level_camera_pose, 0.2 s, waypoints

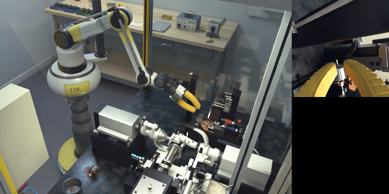R 306 970 1194, 79 53 -32, 48 -85 -23, 17. Camera 1145, 1 60 80, 100 -2 0
R576743548579553468548415477017

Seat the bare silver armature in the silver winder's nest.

R581749547579553468548415477016
